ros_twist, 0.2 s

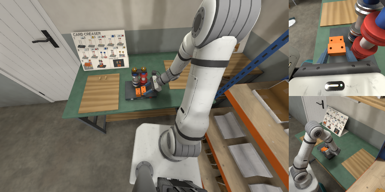R 396 190 75, -16 75 -64, 98 20 0, 54. Base. Camera -8 156 646, 53 5 -85, 9 -100 0

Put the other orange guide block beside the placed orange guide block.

twist: {linear: {x: 0.000, y: 0.000, z: -0.006}, angular: {x: 0.00, y: 0.00, z: 0.00}}
gripper: {position: 0.044}
cmd_vel: {linear: {x: 0.000, y: 0.000}, angular: {z: 0.00}}
